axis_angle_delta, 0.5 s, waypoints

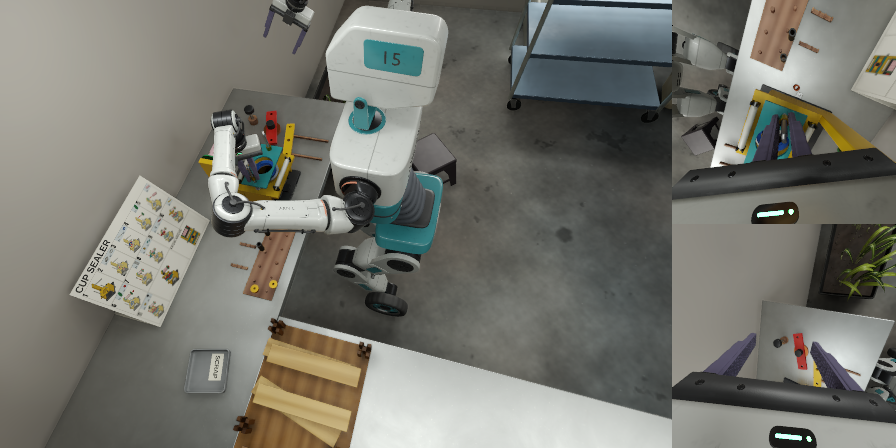R 483 -380 327, 50 0 -87, -87 0 -50, 102. L 439 110 193, 0 0 -100, 86 51 0, 17. Base. Camera -117 692 1209, 20 -42 -89, -96 -28 -9

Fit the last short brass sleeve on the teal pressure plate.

right position: 0.0 0.0 0.0
left position: 0.0 0.0 -1.8; rotation: -0.73 -0.65 0.18 0.1; gripper: 0.0
base: 0.0 0.0 0.0
